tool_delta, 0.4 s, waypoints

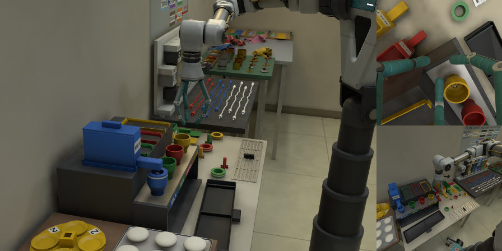R 20 522 1341, 0 100 -1, 28 -1 -96, 36, tips 0 -23 200, 22 13 199, -22 13 199. Base. Camera 742, 1 37 93, 100 -3 0

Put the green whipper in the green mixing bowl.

R557412543501500501479t500512497i488493497m512493497 B500500500
